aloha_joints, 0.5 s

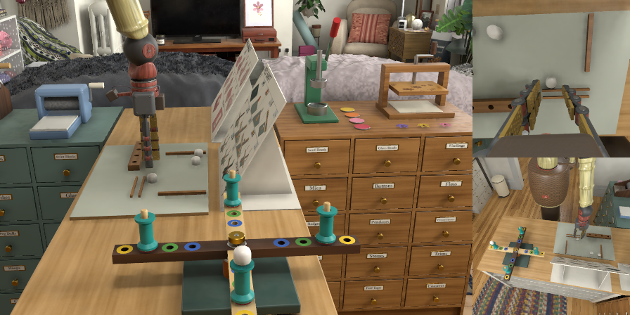R joints -36 41 41 80 0 18 34, 476 323 81, 0 0 -100, 3 -100 0, 42. Torso joints 429. Base. Camera 659 -956 574, 3 93 -37, 100 -4 -1
[-0.626, 0.708, 0.721, 1.389, 0.000, 0.315, 0.600, 0.32, 0.429, 0.000, 0.000, 0.000]

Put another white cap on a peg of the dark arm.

[-0.625, 0.792, 0.727, 1.330, -0.008, 0.280, 0.607, 0.10, 0.429, 0.000, 0.000, 0.000]
